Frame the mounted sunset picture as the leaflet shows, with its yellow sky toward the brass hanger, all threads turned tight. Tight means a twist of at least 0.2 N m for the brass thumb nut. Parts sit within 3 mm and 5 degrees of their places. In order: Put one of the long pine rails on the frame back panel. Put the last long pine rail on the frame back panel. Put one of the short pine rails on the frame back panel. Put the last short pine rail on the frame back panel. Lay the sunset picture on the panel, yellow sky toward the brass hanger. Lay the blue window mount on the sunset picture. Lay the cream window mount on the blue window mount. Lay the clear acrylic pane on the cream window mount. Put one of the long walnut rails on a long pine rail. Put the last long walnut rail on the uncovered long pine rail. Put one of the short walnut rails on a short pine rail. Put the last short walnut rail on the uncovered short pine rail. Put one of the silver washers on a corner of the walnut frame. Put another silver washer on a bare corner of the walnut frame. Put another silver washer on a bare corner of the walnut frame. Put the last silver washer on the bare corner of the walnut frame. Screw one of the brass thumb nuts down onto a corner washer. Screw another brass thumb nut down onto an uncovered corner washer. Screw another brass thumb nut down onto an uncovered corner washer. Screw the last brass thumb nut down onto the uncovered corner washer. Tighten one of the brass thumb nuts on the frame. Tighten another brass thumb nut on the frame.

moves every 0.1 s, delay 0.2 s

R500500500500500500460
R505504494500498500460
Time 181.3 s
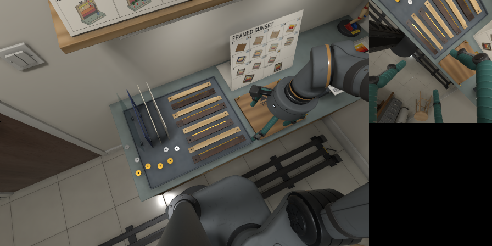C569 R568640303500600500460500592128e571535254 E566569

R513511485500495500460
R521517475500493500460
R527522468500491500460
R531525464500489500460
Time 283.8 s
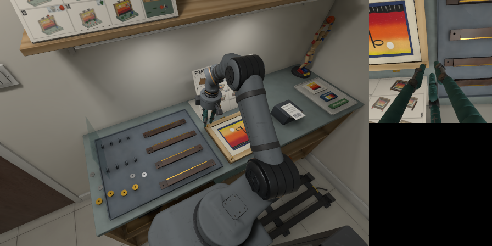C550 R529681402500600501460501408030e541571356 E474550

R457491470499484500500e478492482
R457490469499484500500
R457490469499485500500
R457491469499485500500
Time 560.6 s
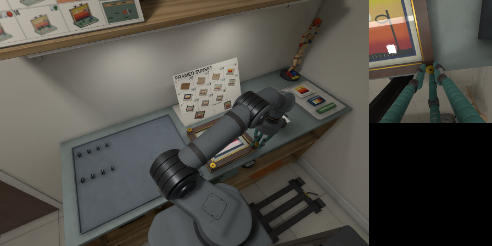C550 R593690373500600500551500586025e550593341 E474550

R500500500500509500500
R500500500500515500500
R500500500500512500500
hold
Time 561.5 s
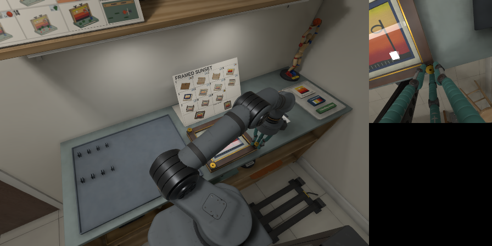C550 R593690373500600500563500577025e549593341 E474550

hold
hold
hold
hold
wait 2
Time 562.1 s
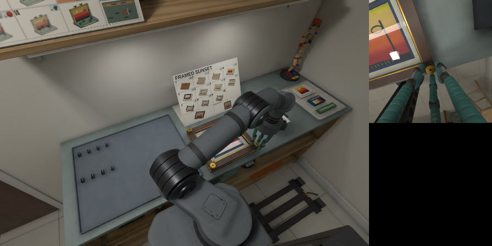C550 R593690373500600500564500577036e549594341 E474550

R496488501500497500504
R489477503500493500500
R472479507500483500500e478485496
R457489511500474500500
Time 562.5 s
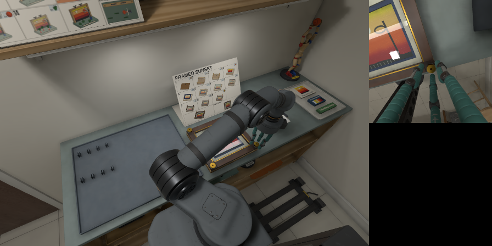C550 R592687373500600500561500579040e548592340 E474550

R448496513499469500500
R448498514499468500500
R449500514500468500500
R449500514500468500500
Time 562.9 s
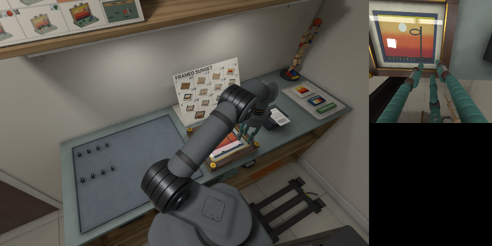C550 R574682378500600500526500597040e537586339 E474550

R448500513500468501500
R447500514499468501500
R448500514499468500500e470499503
R448500514500468500500e471502503
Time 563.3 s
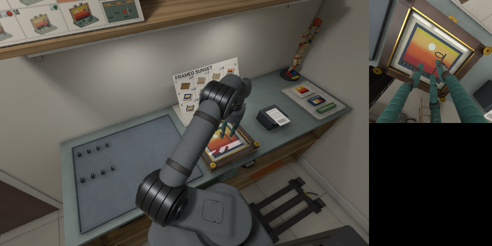C550 R551682385500600500477500597040e524582340 E474550

R448500513500468501500
R448501514500468501500
R449501514500468500500
R451501513500470500500
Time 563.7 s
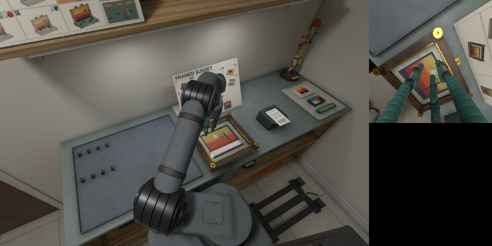C550 R528682391500600500434500575040e510582341 E474550

R461503509500476501500
R474506507500484501500
R488505504500492501500
R497502501
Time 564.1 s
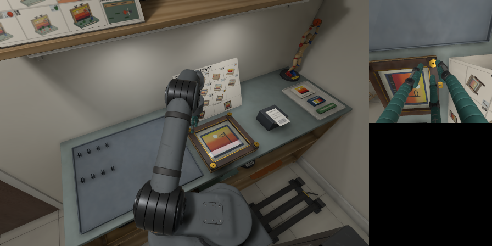C550 R509683396501600500409501542040e499583344 E474550

hold
hold
hold
hold
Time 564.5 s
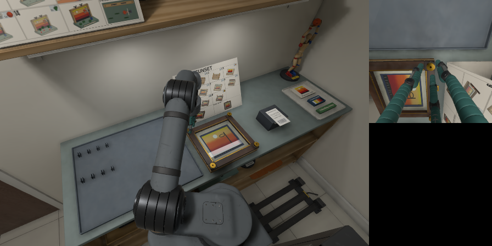C550 R507684396500600500407500538040e497584345 E474550

hold
R501506501
R502513501
R502515501
R501512501
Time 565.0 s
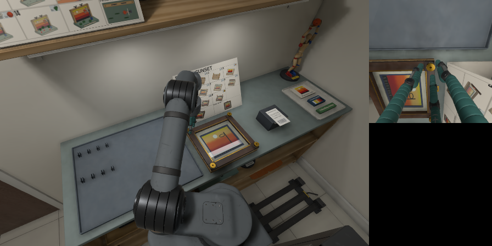C550 R508686397500600500408500538040e498584345 E474550

R500506500
hold
hold
hold
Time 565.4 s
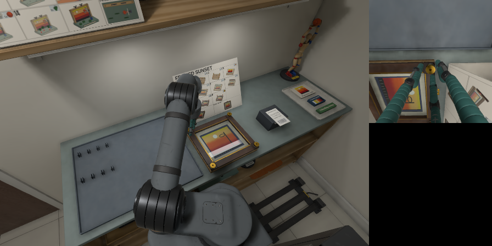C550 R508690397500600500408500538040e498587347 E474550

hold
R499500500500500500482
hold
hold
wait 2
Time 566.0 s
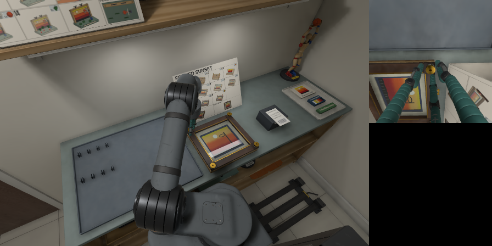C550 R508690397500600500408500538036e498587346 E474550

R500500500500503500500
R500500500500518500495
R500500500500533500500e500505497
R500500500500540500500
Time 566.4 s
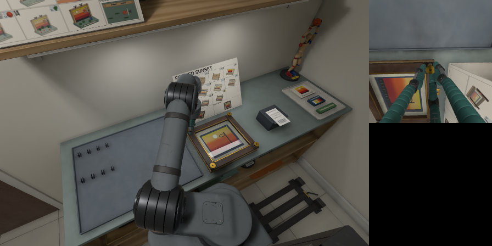C550 R508690397500600500408500540025e498587346 E474550

R500500500500539500500
R500500500500524500500
R500500500500509500500
hold
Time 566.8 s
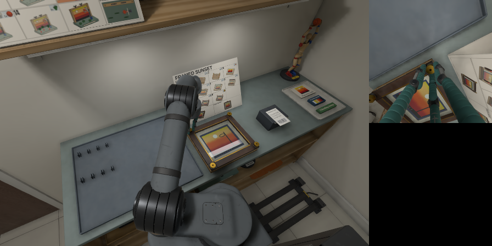C550 R508690397500600500442500581025e498588346 E474550

hold
R500500500500519500500
R500500500500536500500
R500500500500527500500
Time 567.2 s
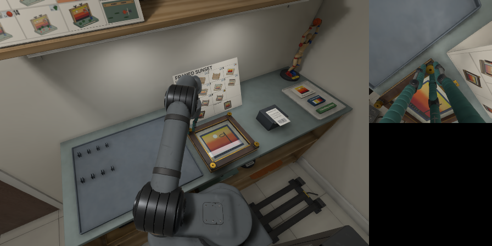C550 R508690397500600500448500585025e498589346 E474550

hold
hold
hold
R500500500500502500511
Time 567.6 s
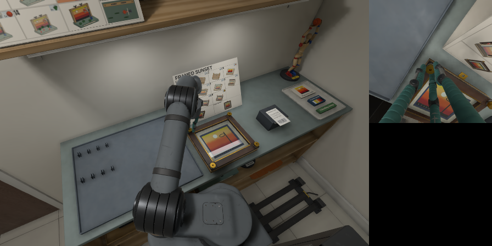C550 R508690397500600500479500598025e498589345 E474550

hold
hold
hold
hold
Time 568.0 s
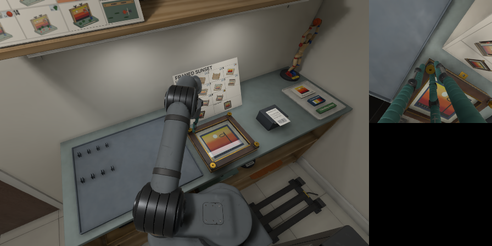C550 R508690397500600500480500598035e498589345 E474550

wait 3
R500488500
R500474498500499500540e499486492
R501464490500495500540
R504460479500490500540
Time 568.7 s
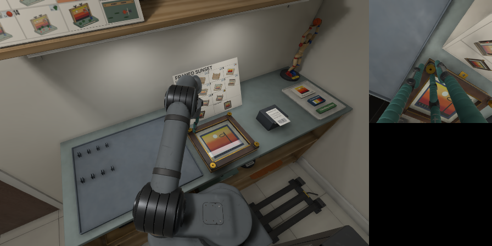C550 R508688397500600500481500598036e498588345 E474550

R506463468500485500540
R507469461499482500540
R508472458499481500540
R508472457499480500540
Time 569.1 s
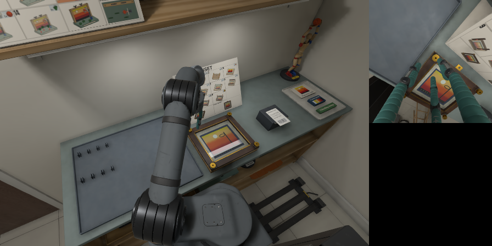C550 R509672389500600501467499594058e498575334 E474550

R508472457499480500540
R508474459498481499540
R506479466498484499534e499476475
R504485476498489500500e498481484
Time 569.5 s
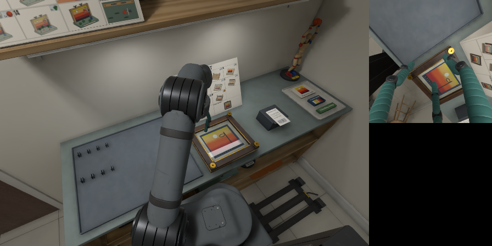C550 R513659370499600502441498581094e499561317 E474550

R502493488498494500500e498490494
R501498496
hold
hold
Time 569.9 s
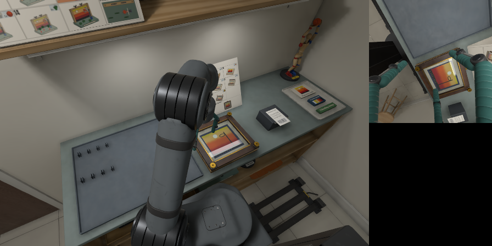C550 R514652360500600501428499569128e499553308 E474550

hold
hold
hold
hold
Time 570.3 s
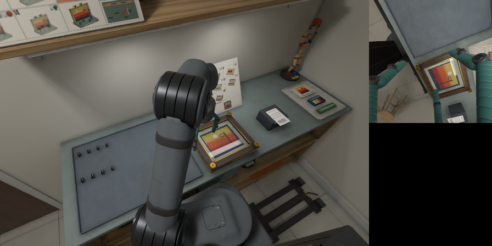C550 R515652359500600500427500569128e499553308 E474550

hold
hold
hold
hold
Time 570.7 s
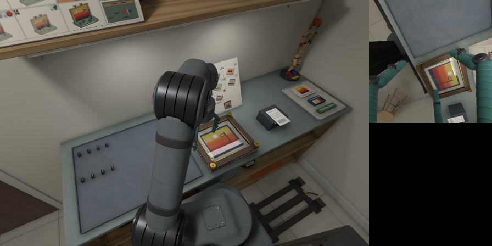C550 R515652359500600500427500569128e499553308 E474550

hold
hold
hold
hold
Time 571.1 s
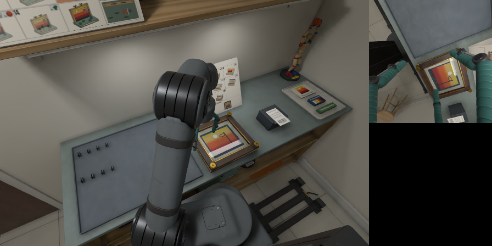C550 R515652359500600500427500569128e499553308 E474550

done
